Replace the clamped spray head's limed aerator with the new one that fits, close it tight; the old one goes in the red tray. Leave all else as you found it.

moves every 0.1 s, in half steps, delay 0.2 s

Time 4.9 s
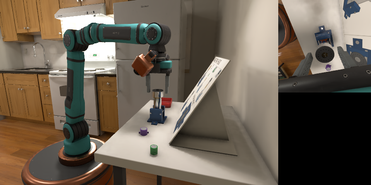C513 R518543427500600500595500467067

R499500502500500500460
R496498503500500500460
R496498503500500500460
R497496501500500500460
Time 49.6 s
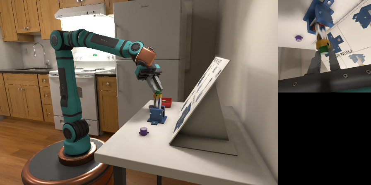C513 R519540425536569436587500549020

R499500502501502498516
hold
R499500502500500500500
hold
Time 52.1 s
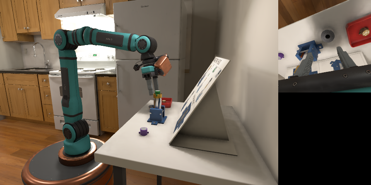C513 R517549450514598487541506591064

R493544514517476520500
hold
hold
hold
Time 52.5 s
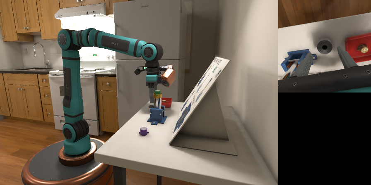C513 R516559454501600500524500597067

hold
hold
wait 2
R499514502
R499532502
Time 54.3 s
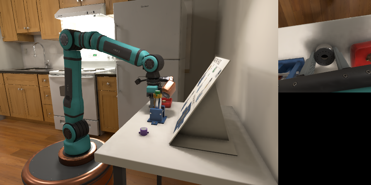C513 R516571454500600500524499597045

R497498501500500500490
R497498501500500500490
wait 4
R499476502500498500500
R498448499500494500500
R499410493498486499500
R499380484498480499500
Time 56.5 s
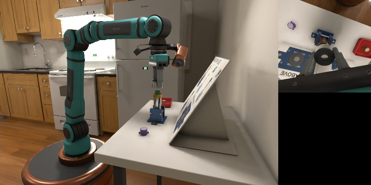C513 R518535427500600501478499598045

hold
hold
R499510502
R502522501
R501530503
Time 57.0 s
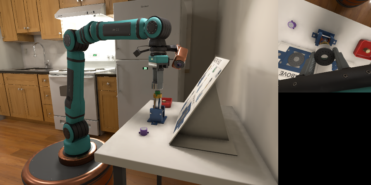C513 R518536426500600501477499597045

R499532502
R497530501
R497526501498508499500
R499518502498542499500
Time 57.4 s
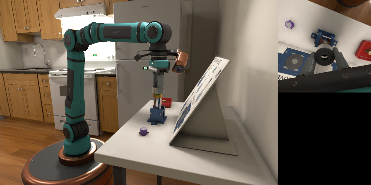C513 R519541426500600501477499597045

R498510504500582500500
R499502502498614499500
R497502501500630500500
R497502501500638500500
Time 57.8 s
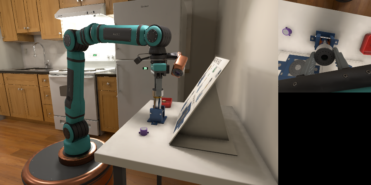C513 R519543426500600501502499600045

R497502501500640500500
R499502502500640500500
R498502504500640500500
R498502504500640500500
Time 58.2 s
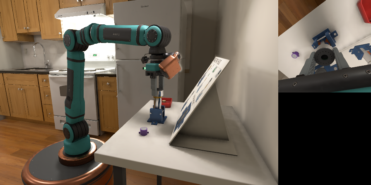C513 R519543426501600500575499566045

R498502504500640500500
R498502504500640500500
R498502504502640501500
R498502504502640501500
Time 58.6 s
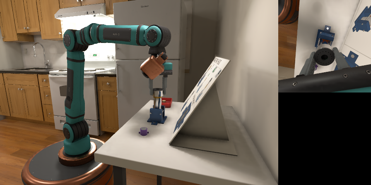C513 R518543426500600500600500496045

R498502504502640501500
R498502504500640500500
R498502504500640500500
R498502504500640500500
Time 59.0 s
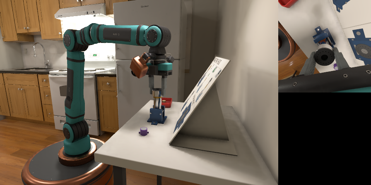C513 R518543426500600500576500435045

R498502504501640498500
R499502502501640498500
R499502502501632498500
R499502502501598498500
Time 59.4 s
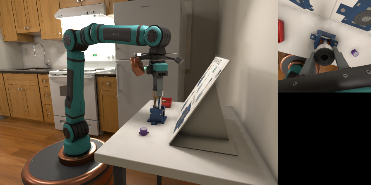C513 R518543426500600500510500401045

hold
hold
hold
hold
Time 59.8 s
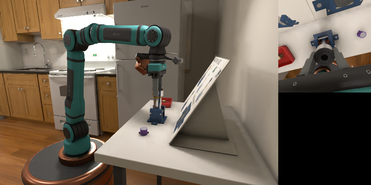C513 R518543426500600500461500408045

hold
R499502502501502498510
R499502502501500498509
hold
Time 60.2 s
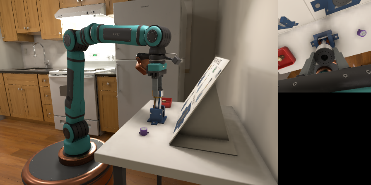C513 R518543426500600500460500409045

R498496504500500500500
R498494504500494500500
R499496502500456500500
R499496502500410500500
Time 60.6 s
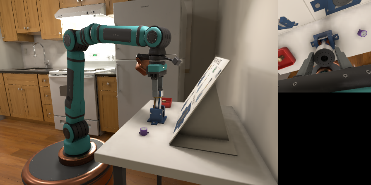C513 R518544426500600500460500408054

R497496501500376500500
R497496501500358500500
R497496501498352499500
R499496502498350499500
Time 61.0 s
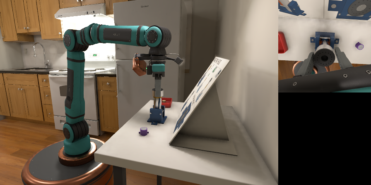C513 R518544426500600500505500400054

R498496504498350499500
R498496504500350500500
R498496504500350500500
R499496502500350500500
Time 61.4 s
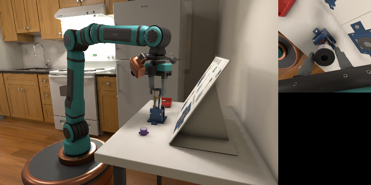C513 R518544426500600500582500443054

R499496502498350499500
R497496501498350499500
R497498501500350500500
R497498501500348500500
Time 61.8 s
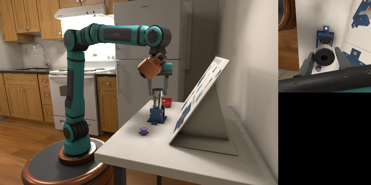C513 R518544426500600500598500521054

R499498502500348500500
R498496504501350498500
R498496504501350498500
R497496501501350498500
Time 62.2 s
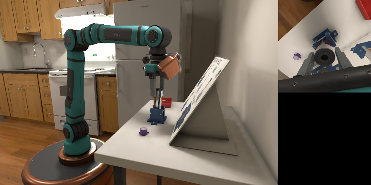C513 R518544426499600500559500581054

R497496501500350500500
R497496501500350500500
R499496502500350500500
R499496502501350498500
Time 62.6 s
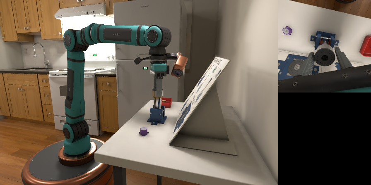C513 R518543426500600500471500596054

R499496502501348498500
R499496502500348500500
R499496502500350500500
R499496502500350500500
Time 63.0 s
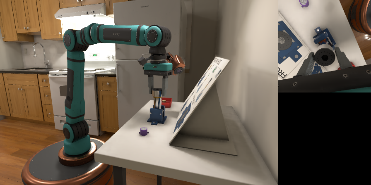C513 R518543426500600500415500553054

R497496501500350500500
R496498503500358500500
R498498504500396500500
R498498504500440500500
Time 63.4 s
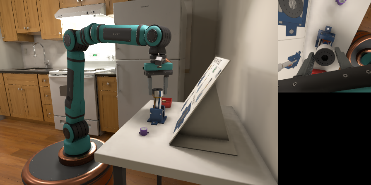C513 R518543426500600500406500465054

hold
R499496502500490500460
R497496501500496500460
R499496502500500500460
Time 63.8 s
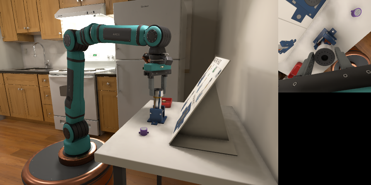C513 R518543426500600500419501442045

R499496502500500500490
R499496502500508500490
R499496502500546500490
R499496502500590500500
R499496502500624500500
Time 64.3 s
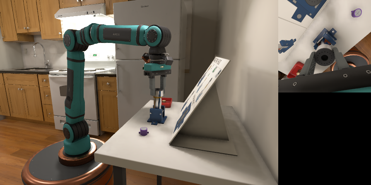C513 R518543426500600500418500443045

R499496502500642500500
R499496502500648500500
R499496502500650500500
R499496502500652500500
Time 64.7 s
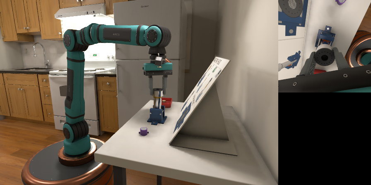C513 R518543426500600500400500494045

R499496502500652500500
R499496502500652500500
R499496502500652500500
R499496502500652500500
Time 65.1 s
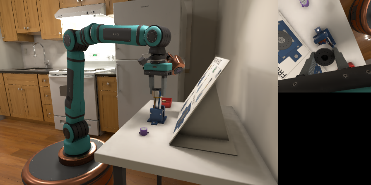C513 R518543426500600500427500569045

R499496502500650500500
R499498502500650500500
R499498502500650500500
R499498502500652500500
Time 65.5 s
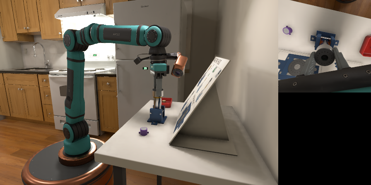C513 R518543426500600500501500600045

R499498502500652500500
R499498502501652498500
R499498502500650500500
R499498502500650500500
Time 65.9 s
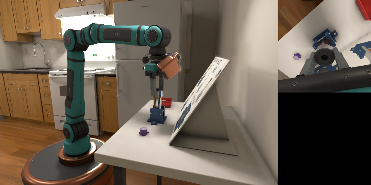C513 R518543426500600500581500559045

R499498502500650500500
R499498502500650500500
R499498502500650500500
R499498502500652500500
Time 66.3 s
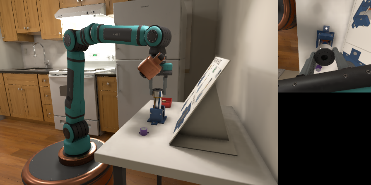C513 R518544426500600500598500481045

R499498502500652500500
R499498502498652499500
R499498502498650499500
R499498502500650500500
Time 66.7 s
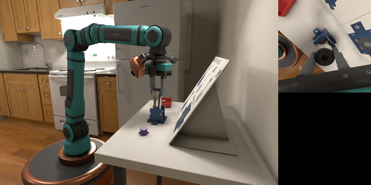C513 R518544426500600500561500421045

R497498501500642500500
R497498501500604500500
R497498501500560500500
hold
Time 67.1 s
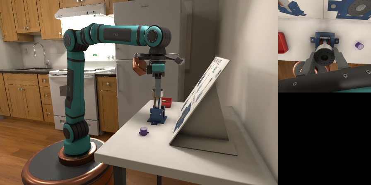C513 R518544426500600500476500403045

hold
hold
hold
R499498502500502500510
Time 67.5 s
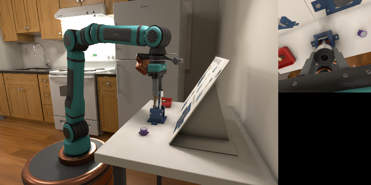C513 R518544426500600500460501408045

R499498502500502500509
hold
hold
R498496504498492499500
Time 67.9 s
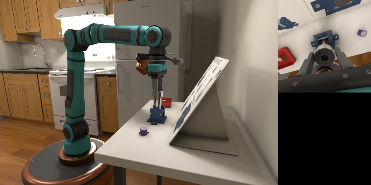C513 R518544426500600501459501409054

R497496501498454499500
R497496501500410500500
R497496501500376500500
R499496502500358500500
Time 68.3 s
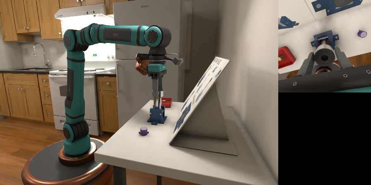C513 R518544426500600500470500405054

R498496504498352499500
R498498504498350499500
R498498504498350499500
R499498502500350500500
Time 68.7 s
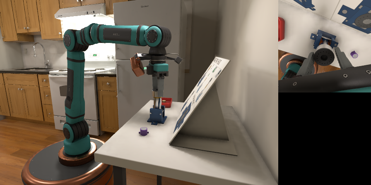C513 R518544426500600501534500406054

R499496502500350500500
R497496501498350499500
R496496503498350499500
R496496503498350499500
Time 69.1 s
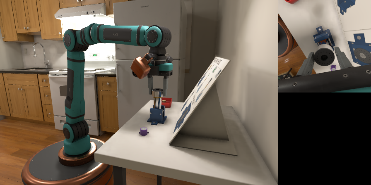C513 R519544426500600501596500471054

R499498502498350499500
R499498502500348500500
R499498502500348500500
R497496501500350500500
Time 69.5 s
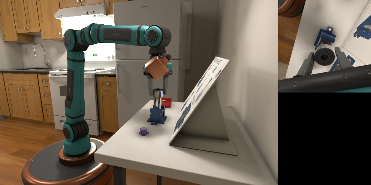C513 R518544426500600500587500550054

R496496503501350498500
R496496503501350498500
R498498504501350498500
R499498502500350500500
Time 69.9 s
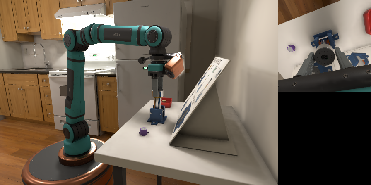C513 R518544426500600500522500598054

R499498502500350500500
R499496502500350500500
R497496501500350500500
R497496501500348500500
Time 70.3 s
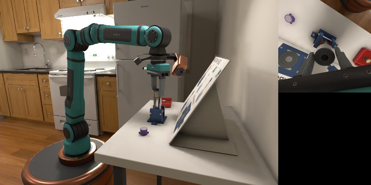C513 R518544426500600500444500583054

R497496501500348500500
R499498502500350500500
R499498502500350500500
R499498502500358500500
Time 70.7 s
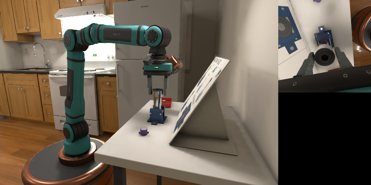C513 R518544426500600500403500524054

R498496504500396500500
R496496503500440500500
hold
R499498502500490500460
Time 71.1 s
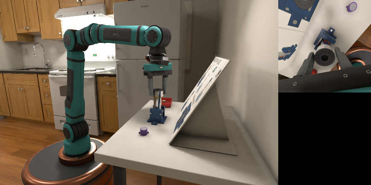C513 R519544426500600500413500451054

R499498502500496500460
R499498502500500500460
R499498502500500500490
R499498502500508500490
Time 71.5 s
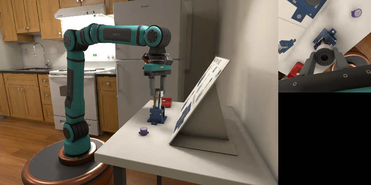C513 R518544426500600500419500441045

R499498502500546500490
R499498502500590500500
R499498502500624500500
R499498502500642500500
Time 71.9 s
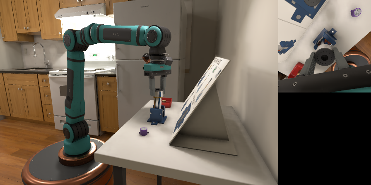C513 R518544426500600500413500451045

R499498502500648500500
R499498502500650500500
R499498502500650500500
R499498502500650500500
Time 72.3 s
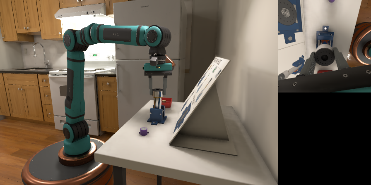C513 R518544426500600500403500524045

R499498502500650500500
R499498502500650500500
R499498502500650500500
R499498502500650500500
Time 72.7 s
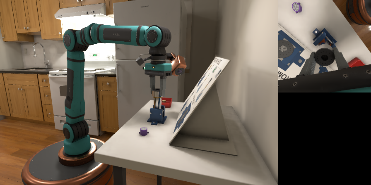C513 R518544426500600500443500582045

R499498502500652500500
R499498502500652500500
R499498502500652500500
R499498502500650500500
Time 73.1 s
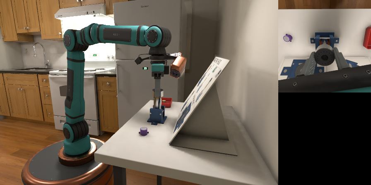C513 R518544426500600500531500595045

R499498502500650500500
R499498502500650500500
R499498502500650500500
R499498502500650500500
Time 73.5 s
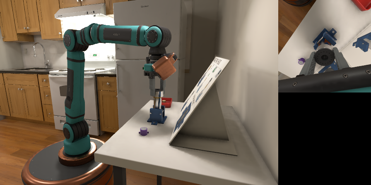C513 R518544426500600500586500551045

R499498502500650500500
R499498502500652500500
R499498502500652500500
R497498501500652500500
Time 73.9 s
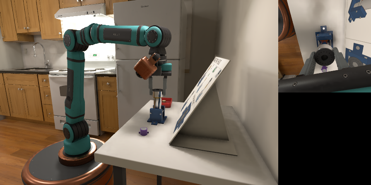C513 R518544426500600500592500462045

R497498501500650500500
R497498501500650500500
R497498501500650500500
R497498501500644500500
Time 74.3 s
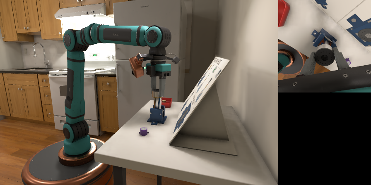C513 R518544426500600500544500410045

R497498501500606500500
hold
hold
hold
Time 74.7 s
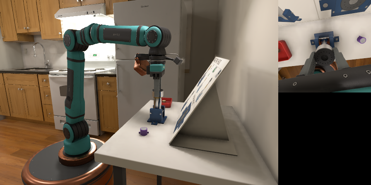C513 R518544426500600500465500406045

hold
hold
R499498502500500500510
R499498502500500500509
